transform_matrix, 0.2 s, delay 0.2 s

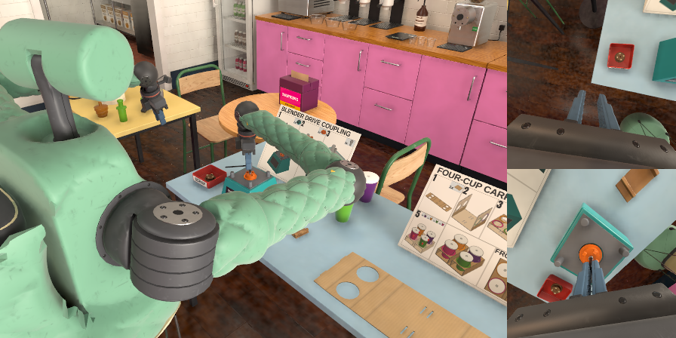R 774 216 178, 0 -1 -100, -72 -70 0, 4. L 654 556 312, 28 14 -95, -17 -97 -20, 24. Base. Camera -211 -656 946, 65 56 -51, 65 -76 -1
right matrix: 0.697 -0.717 0.001 0.774 -0.717 -0.697 -0.005 0.216 0.004 0.003 -1.000 0.178; gripper: 0.004
left matrix: 0.944 -0.166 0.285 0.654 -0.213 -0.967 0.143 0.556 0.252 -0.195 -0.948 0.312; gripper: 0.024
base: 0.000 0.000 0.000

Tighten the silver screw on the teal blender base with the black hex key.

right matrix: 0.156 -0.988 -0.001 0.777 -0.988 -0.156 0.001 0.218 -0.001 0.001 -1.000 0.179; gripper: 0.000
left matrix: 0.944 -0.166 0.285 0.654 -0.213 -0.967 0.142 0.556 0.252 -0.195 -0.948 0.312
